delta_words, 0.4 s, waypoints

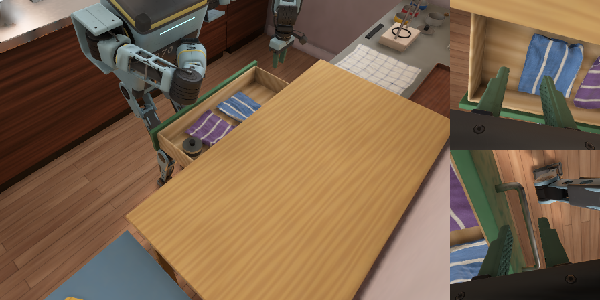R -133 887 1085, -1 100 0, -74 -1 67, 32. L 237 752 1092, 0 100 2, -68 2 -74, 38. Base. Camera 1745, 1 78 63, 100 -1 0

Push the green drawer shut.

R right 1 down 89 near 1 tipaway 0 L right 0
